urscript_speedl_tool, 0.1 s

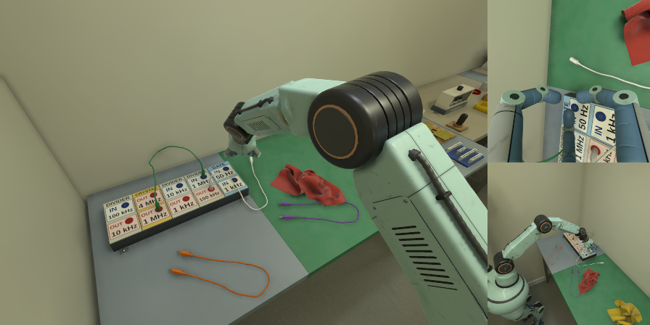R 1 538 679, 0 82 58, 0 58 -82, 26, tips 0 -21 133, 18 10 133, -18 11 133. Base. Camera 671, 1 66 75, 100 -1 0

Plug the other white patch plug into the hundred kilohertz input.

speedl(in_tool([0.100, -0.057, 0.205, 0.00, 0.00, 0.00]), a=5)
rq_move(208)
set_thumb([0.000, 0.000, 0.000])
set_index([0.000, 0.000, 0.000])
set_middle([0.000, 0.000, 0.000])
set_base([0.000, 0.000, 0.00])
